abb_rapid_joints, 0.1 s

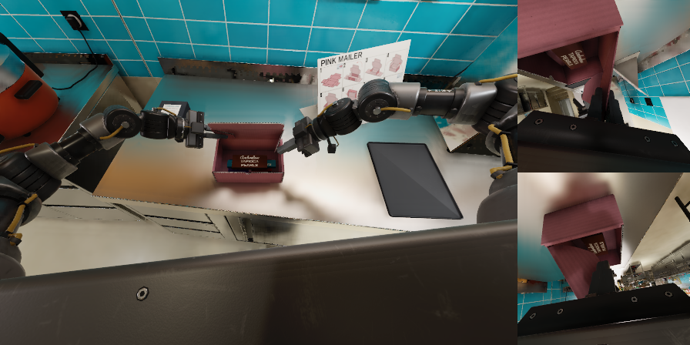R joints 81 47 -101 113 -34 4 69, 486 -124 147, 8 70 -70, -99 13 1, 0. L joints 59 38 -71 92 -38 15 19, 566 63 158, 12 -89 -44, 85 -13 51, 8. Torso joints 836. Base. Camera 116 -7 654, 50 -5 -86, -11 -99 0
T_ROB_R: MoveAbsJ [81.1,47.4,-101.1,112.9,-33.6,4.2,69.0], vmax, fine, tool0;
T_ROB_R: g_MoveTo 0.0;
T_ROB_L: MoveAbsJ [59.1,37.8,-70.9,92.4,-37.8,14.7,18.8], vmax, fine, tool0;
T_ROB_L: g_MoveTo 8.0;
Set_torso [836.5];
Set_base [0.0,0.0,0.0];

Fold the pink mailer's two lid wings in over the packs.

T_ROB_R: MoveAbsJ [79.5,47.3,-101.4,113.0,-32.7,2.9,67.9], vmax, fine, tool0;
T_ROB_L: MoveAbsJ [55.5,39.7,-70.8,95.9,-32.7,11.5,12.1], vmax, fine, tool0;
T_ROB_L: g_MoveTo 0.2;
Set_base [-0.1,0.0,0.0];
